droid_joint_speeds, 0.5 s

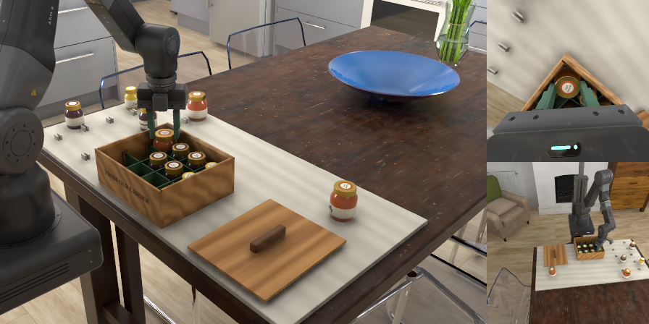R joints -22 37 103 0 39 -25, 466 90 105, 0 0 -100, 73 -68 0, 46. Torso joints 447. Base. Camera -188 -888 697, 59 63 -50, 74 -67 2

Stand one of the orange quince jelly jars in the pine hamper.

[-0.01, 0.04, 0.02, -0.01, -0.07, 0.00, 0.44, 0.000, 0.000, 0.000, 0.000]
